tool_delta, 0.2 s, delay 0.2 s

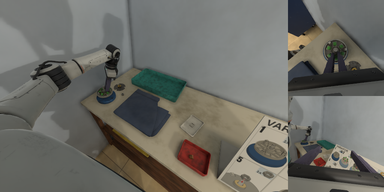R 401 179 -124, -11 13 99, 99 -2 11, 128. L -256 447 538, -35 94 -6, -36 -7 93, 13. Base. Head 26 44. Camera 529, 0 69 72, 100 0 0

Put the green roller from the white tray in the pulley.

R500500500 L499502502507500503495 B500500500
